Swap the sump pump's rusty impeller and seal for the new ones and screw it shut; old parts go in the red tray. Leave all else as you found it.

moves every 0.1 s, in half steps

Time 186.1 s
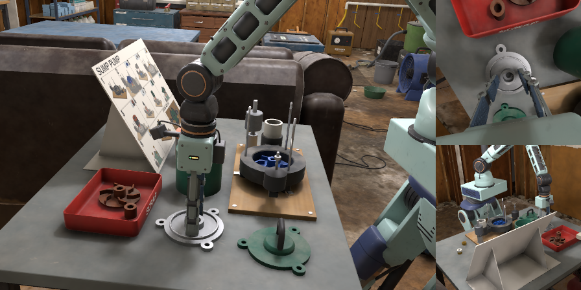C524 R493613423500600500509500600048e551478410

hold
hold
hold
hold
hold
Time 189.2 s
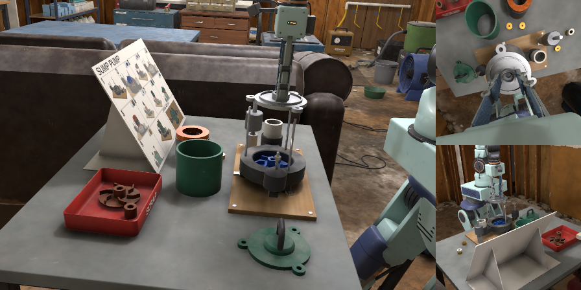C524 R538561476500600500509500600039e603444441

hold
R500498500500502500500
hold
hold
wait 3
R500500500
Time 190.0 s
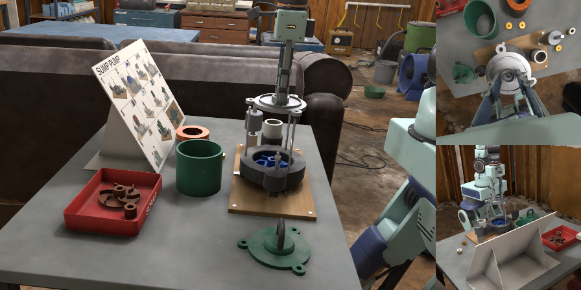C524 R538562476500600500510500600039e602444441

R500504500500498500500
R500508500
R499510499
R500510500
R500508500
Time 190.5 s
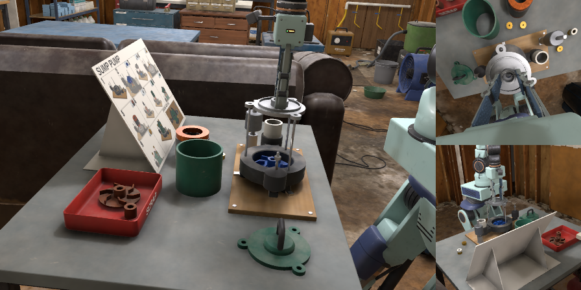C524 R537565476500600500509500600039e600444440

R500508500
R500508500
hold
hold
hold
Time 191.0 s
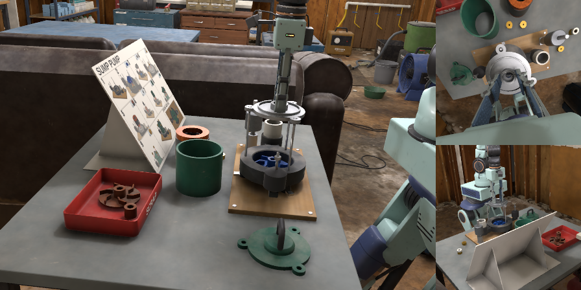C524 R537566476500600500509500600039e598444439

R500516500
R500536500
R500544500e457512482
R500544500
R500544500
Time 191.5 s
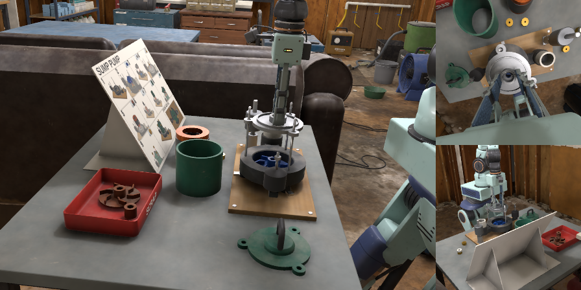C524 R537575476500600500509500600039e589447436

R500544500
R500544500
R500544500
R500544500
R500544500
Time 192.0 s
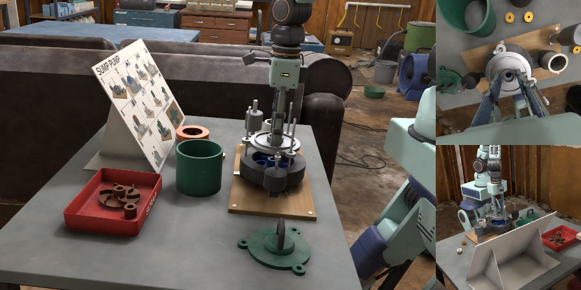C524 R537588476500600500509500600039e578451436

R500540500
R500534500
R500522500
R501510499
R500502500
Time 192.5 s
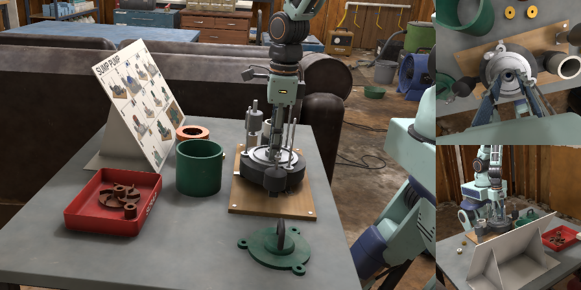C524 R537596476500600500509500600039e571455438

R500500500
hold
hold
R500502500500500500517
hold
hold
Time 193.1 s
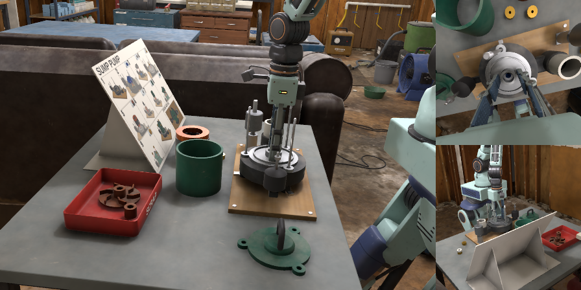C524 R537596476500600500509500600053e571455438

hold
hold
hold
R500490500
R500470500
R500444500
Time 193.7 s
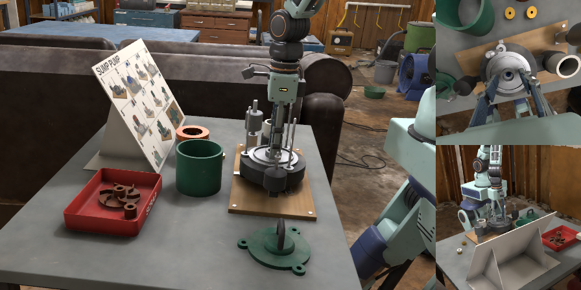C524 R537594476500600500509500600056e574453437

R500418500
R500400503
R502396509
R500404524
R498420545
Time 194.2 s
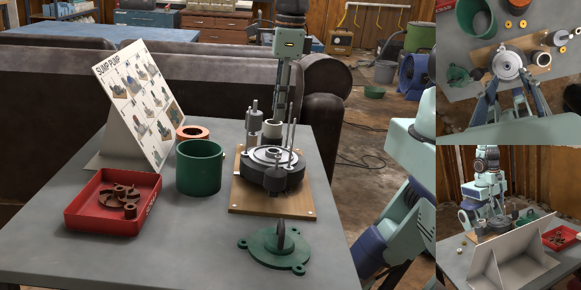C524 R537569478499600500509500600056e595445438

R494446568500500497484e493502504
R493474587e449514498
R490498601
R492516604
R492524607
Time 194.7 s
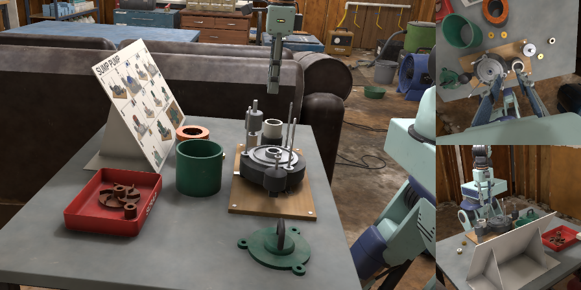C524 R535563502501600499509501600040e582450442

R492524602501500501500
R492526604
R491526603
R491526603e445548561
R492530602
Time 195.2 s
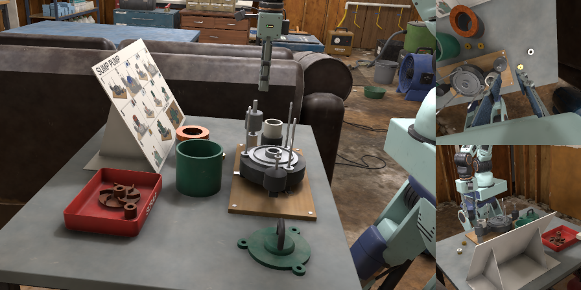C524 R533570529500600499509501600040e564462458

R491538594503500500500
R492552589
R494568576
R494584559
R495590539
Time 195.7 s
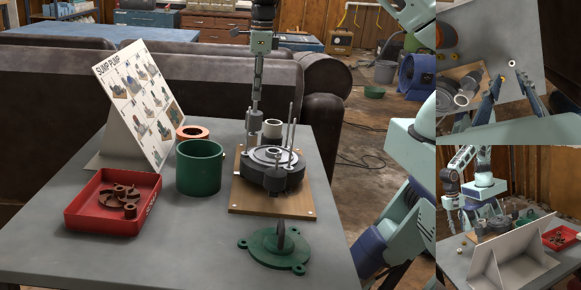C524 R531586552501600499509501600040e555478477

R496592520e477550529
R498580507e481540518
R499558501e488526511
R500534500e494514505
R499514499
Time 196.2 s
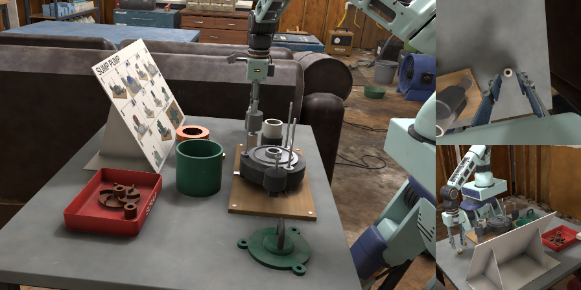C524 R531605554500600500509500600040e551488483

hold
hold
hold
hold
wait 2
R500514500
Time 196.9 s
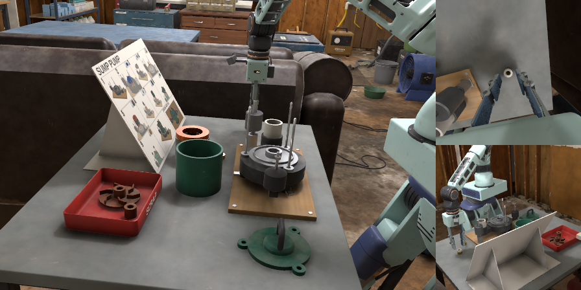C524 R530605554500600500509500600040e551488483

R500528500
R500532500
R500526500
R501518499
R500510500
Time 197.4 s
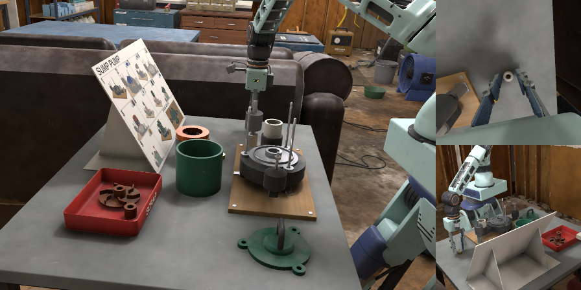C524 R530612554500600500509500600040e550491484

R500506500
hold
hold
R500500500500500500476
hold
hold
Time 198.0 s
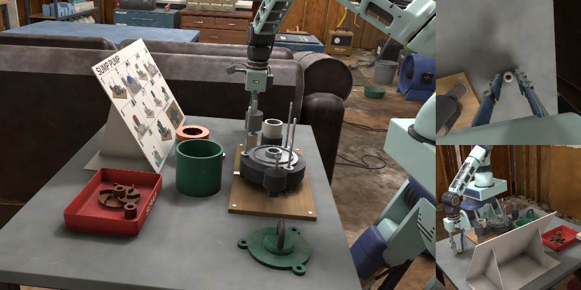C524 R530612554500600500509500600031e549492485

hold
hold
hold
hold
R500500500500500500490
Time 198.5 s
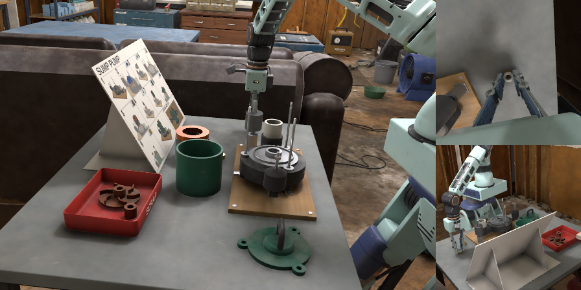C524 R530612554500600500509500600024e549492485

hold
hold
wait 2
R500490500
R501474499
R501440499
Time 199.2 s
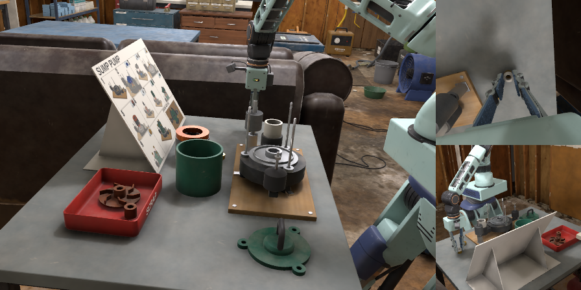C524 R530610554500600500509500600024e550490484

R500410500
R499392499e517452471
R500390494e517454468
R501392483
R503394468
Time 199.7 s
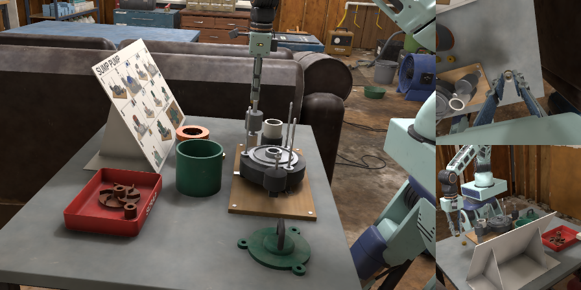C524 R530582553500600500509500600024e556477476

R507412439
R508432417
R508458398
R508480390e536450421
R508494387e539456424
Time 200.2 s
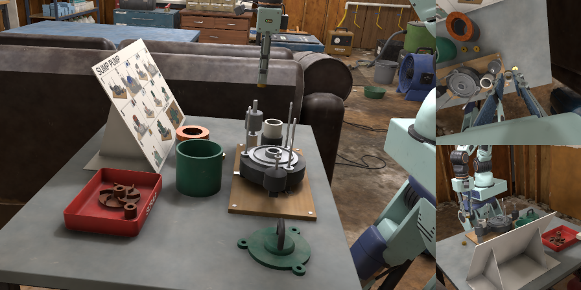C524 R533566530500600501509499600024e566460456

R508498387e547460433
R508498384e558460439
R508498384e565464446
R508500387e566468456
R510508386497500500500e567472466
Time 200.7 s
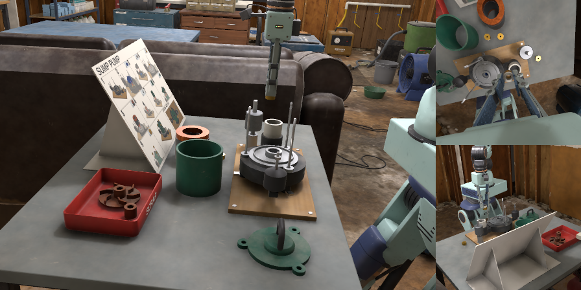C524 R535566499500600501509499600024e583449440

R509526397
R507548407
R505570431
R502584452
R501574477
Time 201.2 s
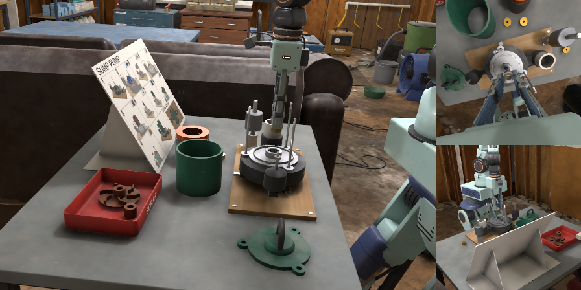C524 R537580477501600500509499600024e584449435

R499550493
R501526499
hold
hold
hold
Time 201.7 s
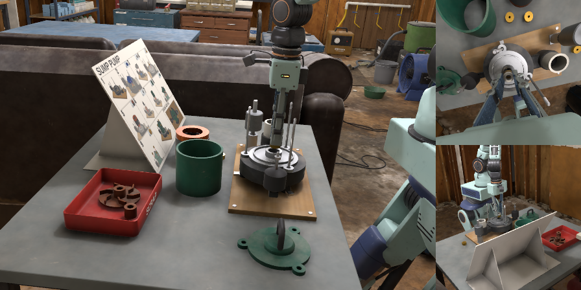C524 R538587476500600500509500600024e578451435

hold
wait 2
R500502500
R499506499
R499508499
R500510500
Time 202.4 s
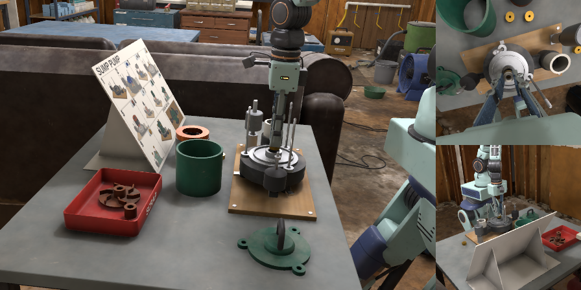C524 R537589476500600500509500600024e577452435

R500510500
R500512500
R500512500
R500512500
R500510500
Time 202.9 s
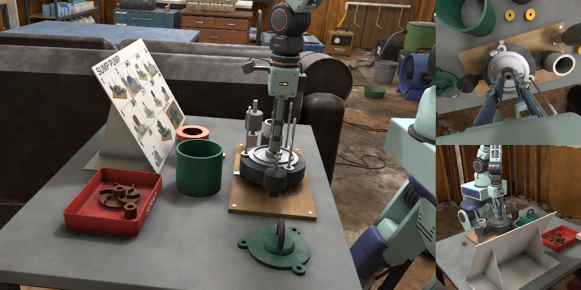C524 R537592476500600500509500600024e575453436

R500510500
R500508500
hold
hold
R500500500500500500516
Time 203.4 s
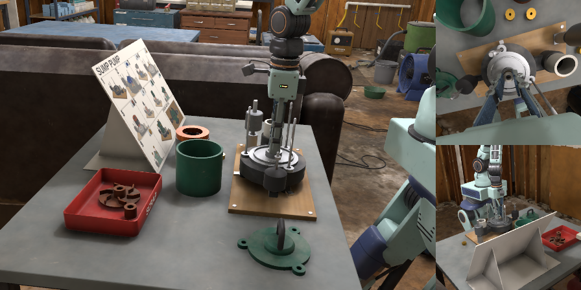C524 R537593476500600500509500600024e574454436

hold
hold
hold
R500496500
R500480500
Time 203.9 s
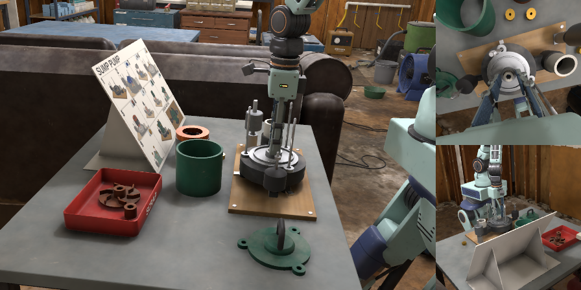C524 R537592476500600500509500600040e574453436

R500456500
R500428500e560474489
R500408500e578470494
R496400501e582470507
R485404511
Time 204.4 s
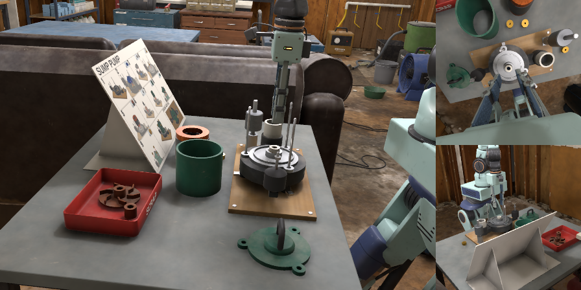C524 R537570476499600500509500600040e591446435

R469418520
R451438529500500500540
R432466538501500499540
R419490547501500499540
R413512550500500500540
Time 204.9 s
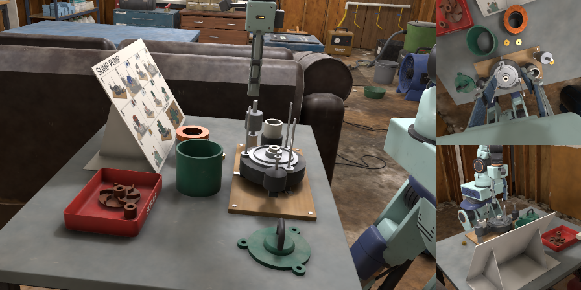C524 R520560486500600500509500600072e583449435

R413522553500500500540
R414526551500500500537
R416530550e413560523
R416538550e418564529
R421552545e428564533
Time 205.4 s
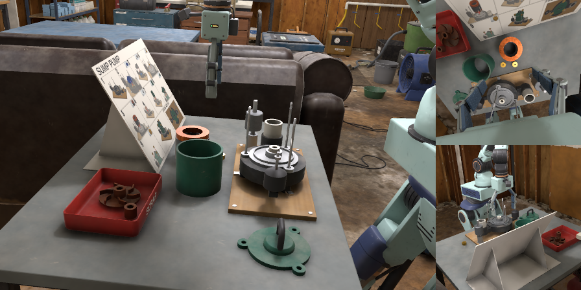C524 R497568499502600500509500600116e556465440

R435566538e438564533
R448578532
R465584521
R480578513
R488560505
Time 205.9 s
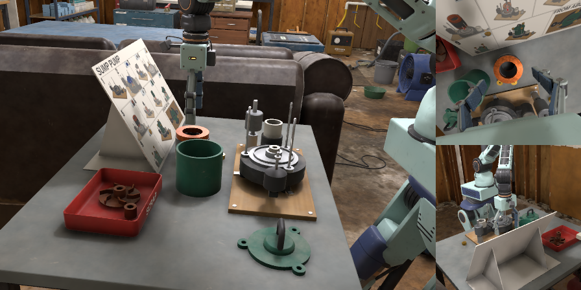C524 R487589505501600499509500600116e543481448

R496538501
R500516500
hold
hold
hold
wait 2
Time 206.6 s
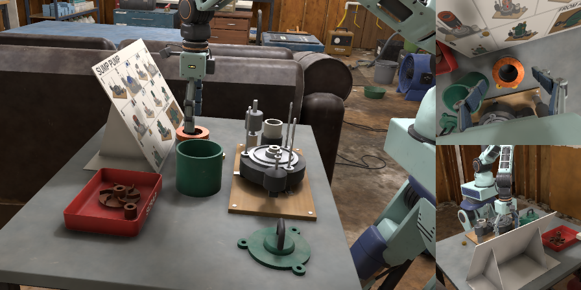C524 R486592505500600500509500600116e541483449

R500522500
R500542500
R500550500
R499542499
R501528499
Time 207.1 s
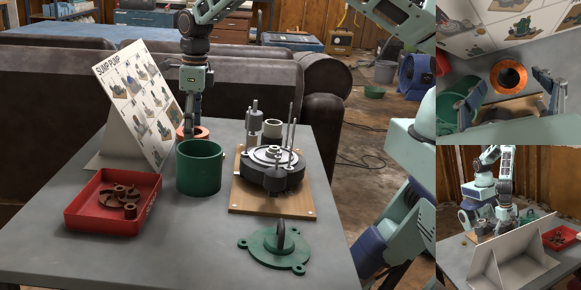C524 R486601505500600500509500600116e539488450

R500516500e493510495
R500506500
hold
hold
R500500500500500500464
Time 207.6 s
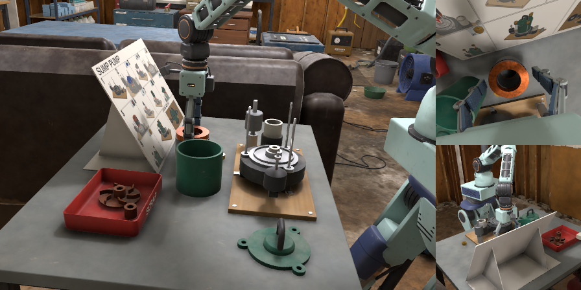C524 R486603505500600500509500600116e538489450

R500500500
hold
hold
hold
hold
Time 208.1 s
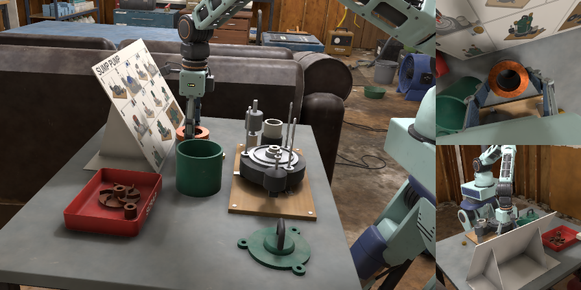C524 R486603505500600500509500600091e538489450

hold
hold
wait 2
R500492500
R501478499
R500442500
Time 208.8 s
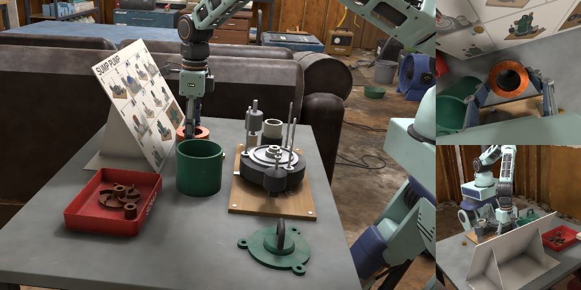C524 R487603505501600500509500600091e538488449

R499400501
R501374501
R510362493
R520368487e545440475
R535380479
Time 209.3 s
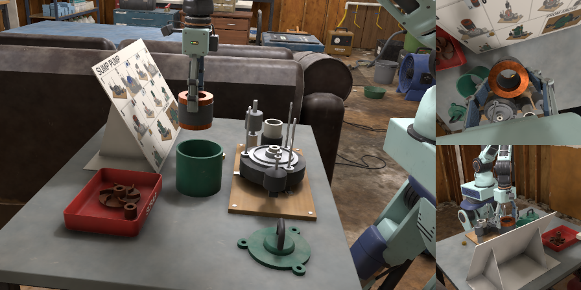C524 R488575504501600500509500600091e548475446

R552392471
R564400463
R576414458
R581426453
R584430450
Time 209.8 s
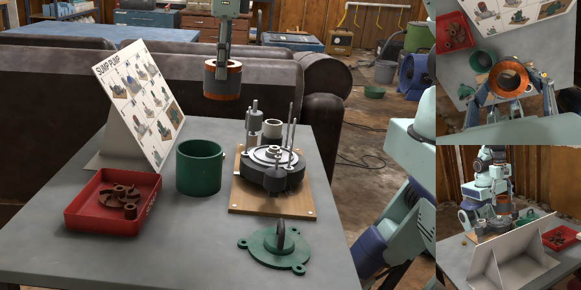C524 R506552494500600501509499600091e569456437

R584432450
R584434450
R587442450
R581464453
R568494459497500500500
